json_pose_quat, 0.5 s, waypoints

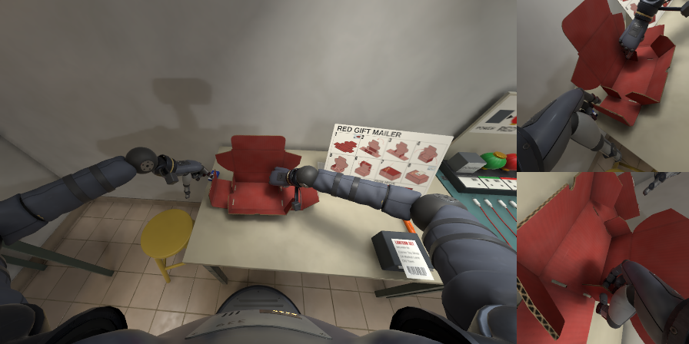R 577 -94 818, 45 -20 -87, 28 96 -7, 0, tips 16 36 105, 20 50 106, 6 46 60, -10 43 56, -22 42 51. L 500 219 915, -8 -9 -99, -77 64 0, 70, tips 15 12 123, 15 -103 124, 6 -44 74, -10 -40 65, -21 -39 59. Base. Head 0 50. Camera 121 1 1442, 65 0 -76, 0 -100 0
{"right": {"position": [0.577, -0.094, 0.818], "rotation": [0.244, 0.128, 0.959, -0.069], "gripper": 0.000, "thumb": [0.016, 0.036, 0.105], "index": [0.020, 0.050, 0.106], "middle": [0.006, 0.046, 0.060], "ring": [-0.010, 0.043, 0.056], "little": [-0.022, 0.042, 0.051]}, "left": {"position": [0.500, 0.219, 0.915], "rotation": [0.055, 0.422, -0.904, 0.026], "gripper": 0.070, "thumb": [0.015, 0.012, 0.123], "index": [0.015, -0.103, 0.124], "middle": [0.006, -0.044, 0.074], "ring": [-0.010, -0.040, 0.065], "little": [-0.021, -0.039, 0.059]}, "base": [0.000, 0.000, 0.000], "head": [0.002, 0.874]}

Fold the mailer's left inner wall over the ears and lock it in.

{"right": {"position": [0.576, -0.099, 0.795], "rotation": [0.233, 0.126, 0.961, -0.075], "thumb": [0.020, 0.057, 0.093], "index": [0.023, 0.033, 0.093], "middle": [0.007, 0.045, 0.062], "little": [-0.021, 0.042, 0.051]}, "left": {"position": [0.478, 0.235, 0.908], "rotation": [0.115, 0.554, -0.823, 0.042], "thumb": [0.015, 0.011, 0.123], "index": [0.015, -0.106, 0.124], "middle": [0.006, -0.044, 0.073]}, "head": [0.003, 0.872]}
